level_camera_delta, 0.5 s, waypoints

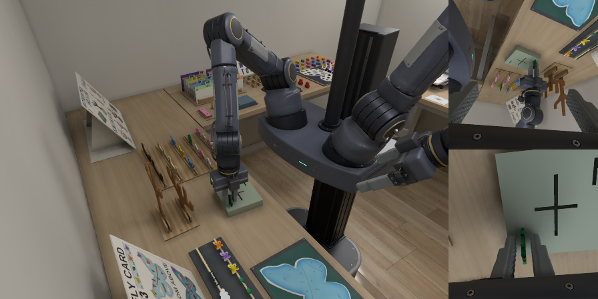R -8 683 677, 0 100 0, 92 0 39, 18. L 310 418 485, -52 73 44, -64 0 -77, 110. Base. Camera 731, -2 58 81, 100 4 0

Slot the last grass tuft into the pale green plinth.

R493450515500499500500 L500500500500500500500 B500500500
